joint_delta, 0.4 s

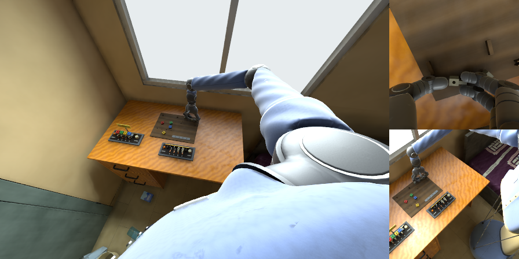R joints 70 44 -97 75 -66 -8 93, 814 -412 775, 0 0 -100, 90 44 0, 24, tips 0 -24 158, 15 22 160, -15 22 160. Torso joints 858. Base. Head -30 53. Camera 123 -45 1666, 52 -30 -80, -50 -87 0

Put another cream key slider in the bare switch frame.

R497500500499503498499499t500500500i500500500m500500500
